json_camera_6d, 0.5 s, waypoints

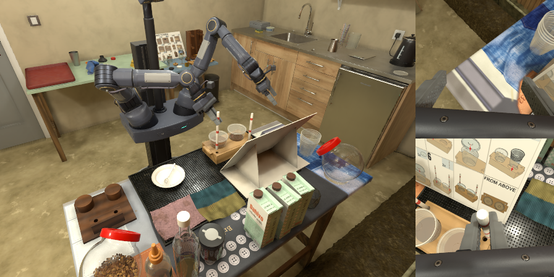R 46 -74 1038, 61 77 18, -43 52 -74, 11. L 365 -220 1311, 65 69 32, -21 57 -80, 104. Base. Camera 782, 0 -82 -58
{"right": {"position": [0.046, -0.074, 1.038], "rotation": [0.666, -0.367, -0.649, -0.435, 0.516, -0.738], "gripper": 0.011}, "left": {"position": [0.365, -0.220, 1.311], "rotation": [0.731, -0.452, -0.512, -0.209, 0.566, -0.798], "gripper": 0.104}, "base": [0.000, 0.000, 0.000]}

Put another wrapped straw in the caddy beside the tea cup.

{"right": {"position": [0.050, -0.059, 1.055], "rotation": [0.668, -0.377, -0.642, -0.421, 0.520, -0.743], "gripper": 0.009}, "left": {"position": [0.365, -0.220, 1.311], "rotation": [0.731, -0.451, -0.511, -0.209, 0.565, -0.798], "gripper": 0.104}, "base": [0.000, 0.000, 0.000]}
